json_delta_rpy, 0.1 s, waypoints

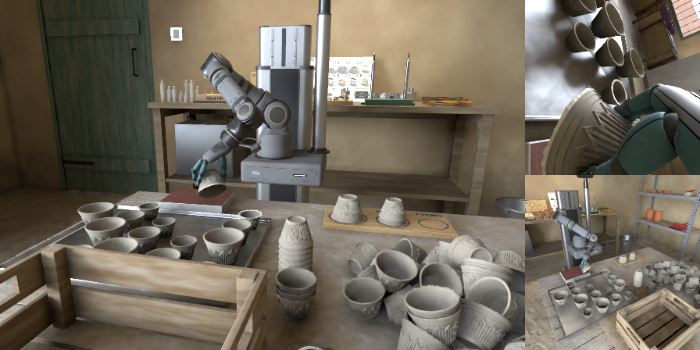R 431 -117 104, -18 -20 -96, 66 -75 3, 63, tips 13 2 105, 17 80 107, 3 74 105. Base. Camera 1384 247 379, -95 -21 -25, -22 98 0

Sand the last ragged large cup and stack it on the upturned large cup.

{"arm": {"position": {"x": -50.6, "y": -19.8, "z": -22.8}, "rotation": {"roll": -25.5, "pitch": 26.1, "yaw": 8.6}, "grip": 0.60, "thumb": {"thumb_x": 0.3, "thumb_y": 10.1, "thumb_z": 0.4}, "index": {"index_x": 0.1, "index_y": -1.4, "index_z": 0.2}, "middle": {"middle_x": 0.3, "middle_y": -7.4, "middle_z": -0.8}}, "base": {"forward": 0.4, "left": -0.8, "turn_left": 0.0}}
